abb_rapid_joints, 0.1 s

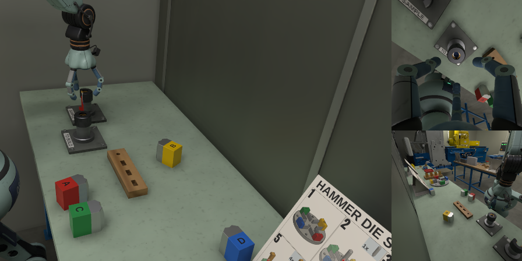R joints -36 2 126 -8 46 112, 279 203 194, 0 -1 -100, 33 -94 1, 70, tips 0 -43 147, 37 22 146, -37 21 147. Torso joints 274. Base. Camera 178 -982 728, 36 80 -49, 93 -35 11
MoveAbsJ [-36.2,2.5,126.0,-7.6,45.7,112.1], vmax, fine, tool0;
g_MoveTo 69.7;
Set_thumb [0.0,-42.9,146.8];
Set_index [36.9,21.7,146.1];
Set_middle [-37.3,21.2,147.0];
Set_torso [273.9];
Set_base [0.0,0.0,0.0];

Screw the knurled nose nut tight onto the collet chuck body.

MoveAbsJ [-36.2,2.3,125.7,-7.5,46.2,112.1], vmax, fine, tool0;
g_MoveTo 69.6;
Set_thumb [0.0,-42.4,146.8];
Set_index [37.1,22.0,146.1];
Set_middle [-37.1,20.5,146.2];
Set_base [0.0,-0.1,0.0];
